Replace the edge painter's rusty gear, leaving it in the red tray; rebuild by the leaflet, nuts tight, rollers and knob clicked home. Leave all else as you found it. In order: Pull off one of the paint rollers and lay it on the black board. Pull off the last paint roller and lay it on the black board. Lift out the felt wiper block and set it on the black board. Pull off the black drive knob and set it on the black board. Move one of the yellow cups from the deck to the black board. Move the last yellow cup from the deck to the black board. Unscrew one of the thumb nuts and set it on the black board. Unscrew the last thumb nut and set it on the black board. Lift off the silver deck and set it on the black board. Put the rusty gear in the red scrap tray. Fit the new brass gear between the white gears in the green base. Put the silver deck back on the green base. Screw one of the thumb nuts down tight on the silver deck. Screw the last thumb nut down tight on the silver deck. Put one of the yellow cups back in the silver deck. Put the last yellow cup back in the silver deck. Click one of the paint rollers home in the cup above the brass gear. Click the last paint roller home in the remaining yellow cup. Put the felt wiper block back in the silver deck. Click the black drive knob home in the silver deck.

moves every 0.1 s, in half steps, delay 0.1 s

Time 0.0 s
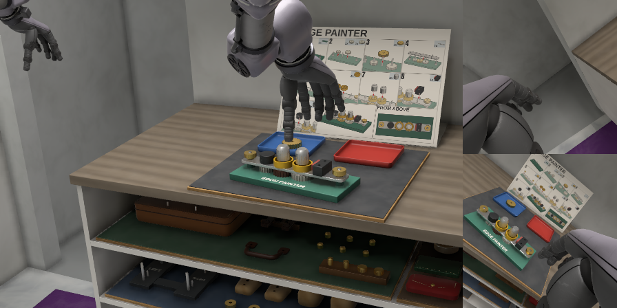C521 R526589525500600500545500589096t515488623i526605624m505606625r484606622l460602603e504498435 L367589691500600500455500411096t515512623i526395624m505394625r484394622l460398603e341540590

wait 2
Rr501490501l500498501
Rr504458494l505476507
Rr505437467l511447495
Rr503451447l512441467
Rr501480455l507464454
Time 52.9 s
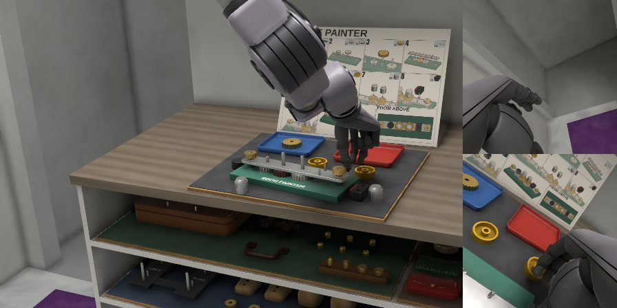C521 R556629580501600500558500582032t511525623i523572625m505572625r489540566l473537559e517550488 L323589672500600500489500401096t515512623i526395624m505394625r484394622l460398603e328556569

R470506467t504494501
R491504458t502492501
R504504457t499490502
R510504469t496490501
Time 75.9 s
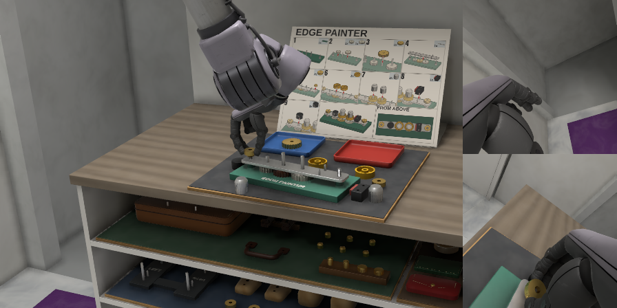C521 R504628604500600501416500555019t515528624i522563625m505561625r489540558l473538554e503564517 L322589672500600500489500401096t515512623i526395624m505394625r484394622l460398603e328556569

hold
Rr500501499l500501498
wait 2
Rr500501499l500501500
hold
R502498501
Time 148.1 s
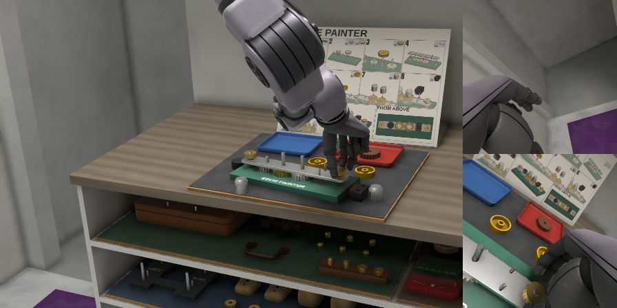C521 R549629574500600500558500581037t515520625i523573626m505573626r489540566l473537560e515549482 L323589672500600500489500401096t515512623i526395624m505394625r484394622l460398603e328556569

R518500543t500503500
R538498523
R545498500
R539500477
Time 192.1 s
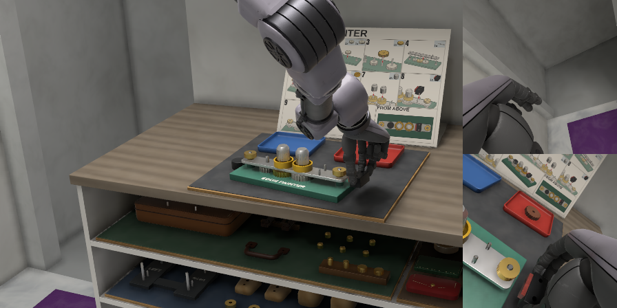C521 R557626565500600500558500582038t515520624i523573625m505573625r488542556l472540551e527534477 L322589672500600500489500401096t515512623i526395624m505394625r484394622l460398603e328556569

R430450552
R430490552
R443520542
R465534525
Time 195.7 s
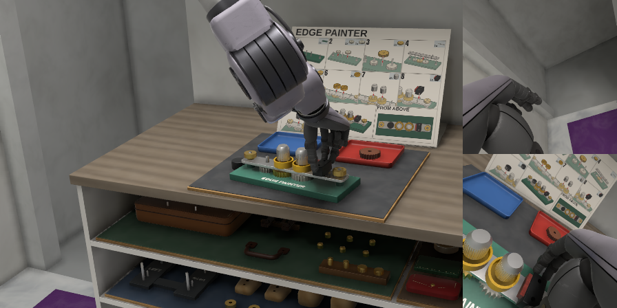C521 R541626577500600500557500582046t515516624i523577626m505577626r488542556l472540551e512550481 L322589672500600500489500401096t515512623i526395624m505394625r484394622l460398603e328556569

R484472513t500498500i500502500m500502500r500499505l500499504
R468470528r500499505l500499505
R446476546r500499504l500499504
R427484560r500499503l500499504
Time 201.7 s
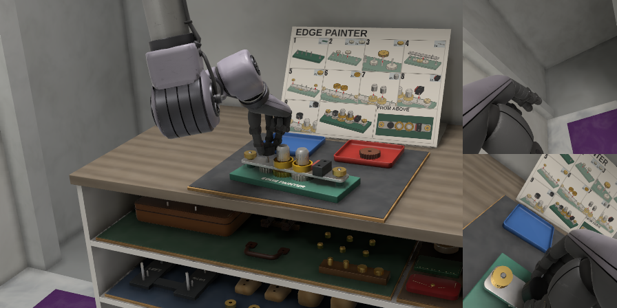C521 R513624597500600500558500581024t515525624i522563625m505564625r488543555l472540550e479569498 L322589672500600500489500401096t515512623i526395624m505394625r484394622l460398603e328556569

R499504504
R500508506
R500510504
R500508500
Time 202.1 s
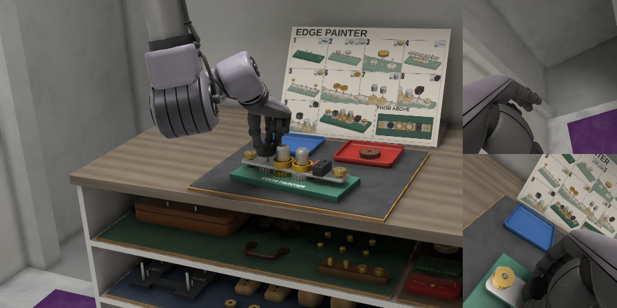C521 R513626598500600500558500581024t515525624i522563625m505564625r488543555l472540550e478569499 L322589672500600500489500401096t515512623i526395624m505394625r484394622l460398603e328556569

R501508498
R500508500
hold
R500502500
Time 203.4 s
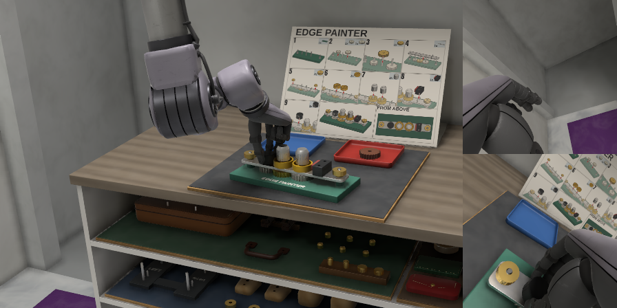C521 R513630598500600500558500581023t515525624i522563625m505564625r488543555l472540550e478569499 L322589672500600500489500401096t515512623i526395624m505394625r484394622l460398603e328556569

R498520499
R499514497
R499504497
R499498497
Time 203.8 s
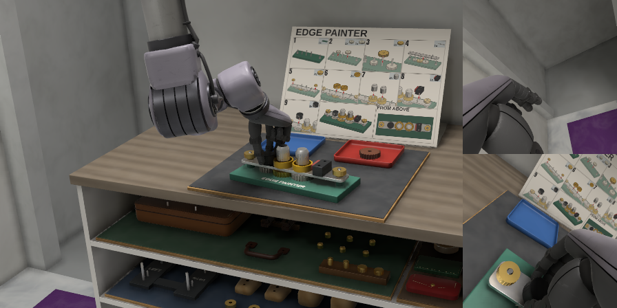C521 R513630598500600500558500581023t515524624i522562625m505563624r488543555l472540550e478569500 L323589672500600500489500401096t515512623i526395624m505394625r484394622l460398603e328556569

R499492497
R498492499
R500492500t505541482i498477491
hold
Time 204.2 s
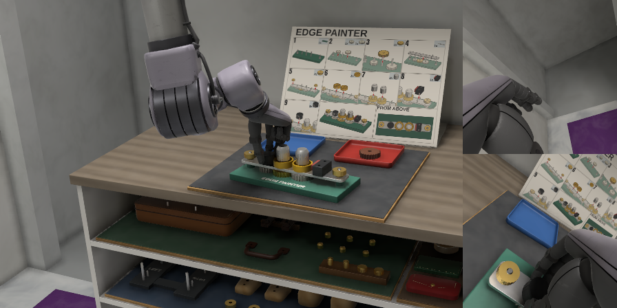C521 R513630597500600500558500581023t515525624i522563625m505564625r488543555l472540550e478569499 L322589672500600500489500401096t515512623i526395624m505394625r484394622l460398603e328556569

hold
R500496500t502522494i499488496m500489496
R500498500t501500500i500500499m500499500
Rt500499500i500501500m500501500
hold
R498494499t500500499i500501500m500500499
R500486500m500500499
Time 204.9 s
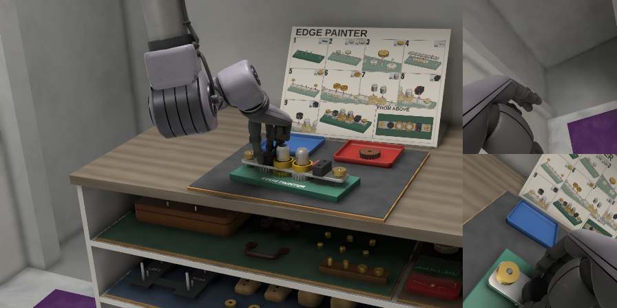C521 R513629597500600500558500581028t515523624i522565626m505566626r488543555l472540550e478569499 L322589672500600500489500401096t515512623i526395624m505394625r484394622l460398603e328556569

R500476500t500496499i500504499m500504499r500500501
R500464500t500497500i501505499m500504499r500499503l500499503
R501452498t500496501i501508500m500507500r500497506l501498505
R502438494t500495501i501509501m500508501r500497507l501498506
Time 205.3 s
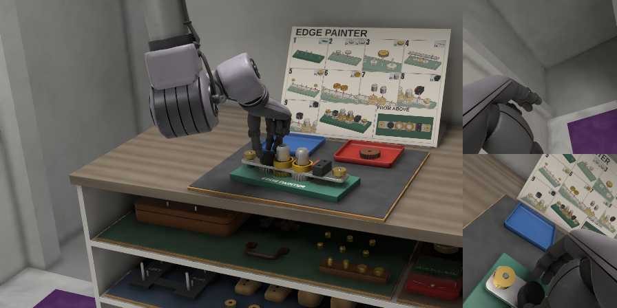C521 R513624597500600500558500581036t515519624i523570625m505571625r488542558l472539552e479569498 L322589672500600500489500401096t515512623i526395624m505394625r484394622l460398603e328556569

R506422485t500493501i501509501m500509501r500499506l500499505
R508412473t500491500i501509500m500510500r500500504l500500504
R511424461t500490500i501510500m500511500
R512446453t500490500i501511500m500511500
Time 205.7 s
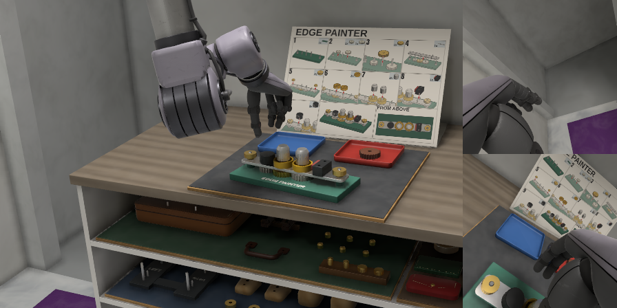C521 R514610594500600501558500581053t515512625i524581626m505581625r489540564l473538558e483567494 L322589672500600500489500401096t515512623i526395624m505394625r484394622l460398603e328556569

R512474458t500489500i501511500m500511500r500500501
R510492469t500489500i501510500m500510500
R504500484t501489500i501510500m500510500
Rt501490499i501509499m500511500
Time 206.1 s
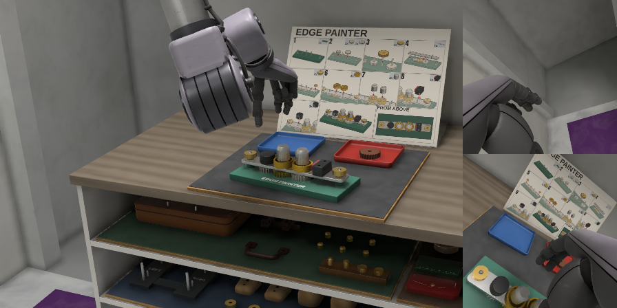C521 R516603586500600500558500581085t514496625i525597626m505597626r489540566l473538559e493561484 L322589672500600500489500401096t515512623i526395624m505394625r484394622l460398603e328556569

Rt501493498i501507498
hold
hold
hold
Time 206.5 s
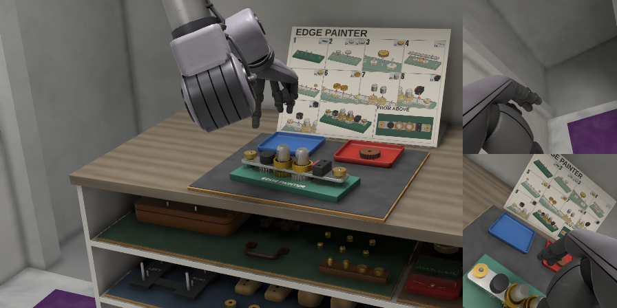C521 R516603586500600500558500581096t515488623i526602626m505606626r489540566l473538559e493561484 L322589672500600500489500401096t515512623i526395624m505394625r484394622l460398603e328556569

hold
hold
hold
hold
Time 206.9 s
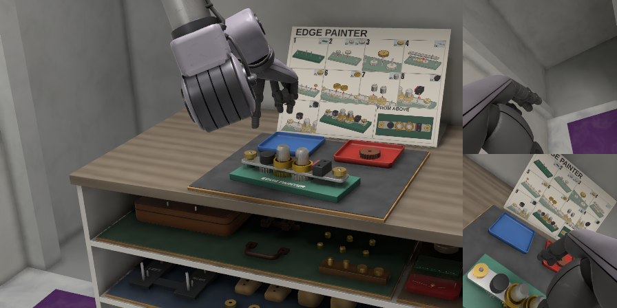C521 R516603586500600500558500581096t515487623i526602626m505606626r489540566l473538559e493561484 L322589672500600500489500401096t515512623i526395624m505394625r484394622l460398603e328556569

hold
hold
hold
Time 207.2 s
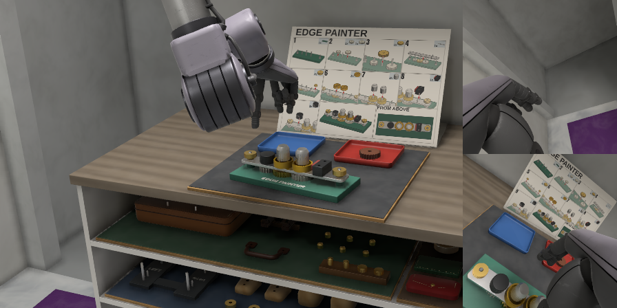C521 R516603586500600500558500581096t515487623i526602626m505606626r489540566l473538559e493561484 L322589672500600500489500401096t515512623i526395624m505394625r484394622l460398603e328556569

hold
hold
hold
hold
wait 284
done
